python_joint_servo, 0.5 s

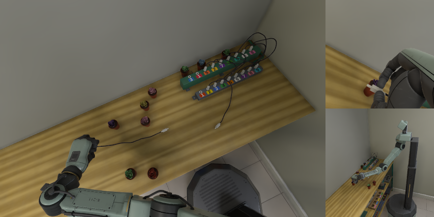R joints -57 50 47 -54 -91 76, 623 489 144, 24 -21 -95, 87 -39 30, 0, tips 22 42 129, 26 66 131, 8 54 79, -13 50 70. Torso joints 691. Base. Camera 347 191 840, 38 -8 -92, -45 -88 -11
arm.servo_j([-0.988, 0.869, 0.825, -0.951, -1.581, 1.319])
arm.gripper.move(0.000)
arm.move_thumb(0.022, 0.042, 0.129)
arm.move_index(0.026, 0.066, 0.131)
arm.move_middle(0.008, 0.054, 0.079)
arm.move_ring(-0.013, 0.050, 0.070)
torso.move(0.691)
base.move(0.000, 0.000, 0.000)

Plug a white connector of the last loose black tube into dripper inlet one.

arm.servo_j([-1.045, 0.985, 0.660, -1.263, -1.709, 1.205])
arm.move_thumb(0.025, 0.058, 0.120)
arm.move_index(0.028, 0.051, 0.121)
arm.move_middle(0.008, 0.053, 0.080)
arm.move_ring(-0.013, 0.050, 0.071)
